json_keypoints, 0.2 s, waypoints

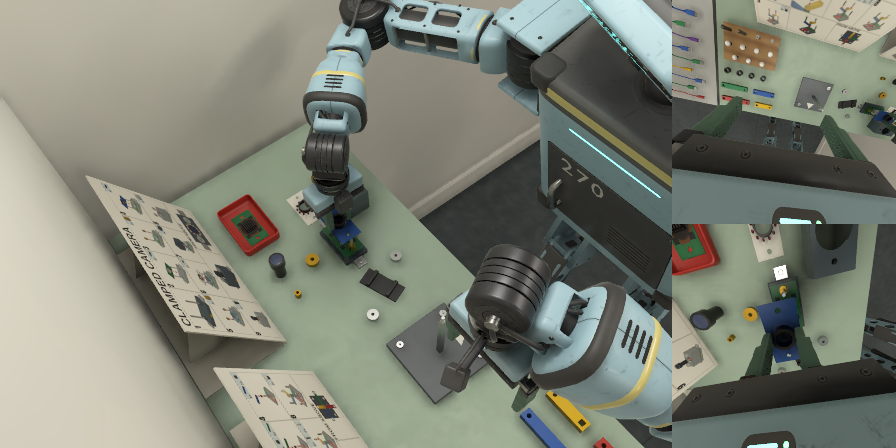R 410 -361 125, 0 0 -100, -100 0 0, 31. L 485 116 405, 0 0 -100, 0 -100 0, 110. Base. Camera 761 294 1208, -26 -50 -83, -81 58 -9
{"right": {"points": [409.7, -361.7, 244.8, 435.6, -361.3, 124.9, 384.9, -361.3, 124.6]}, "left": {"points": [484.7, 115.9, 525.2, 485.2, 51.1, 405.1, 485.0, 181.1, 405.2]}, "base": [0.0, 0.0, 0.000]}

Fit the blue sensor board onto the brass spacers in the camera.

{"right": {"points": [399.5, -374.4, 234.1, 419.2, -373.7, 114.1, 380.4, -373.9, 114.0]}, "left": {"points": [485.0, 116.5, 525.8, 485.1, 51.4, 405.8, 484.9, 181.4, 405.8]}, "base": [-0.4, 0.0, 0.000]}
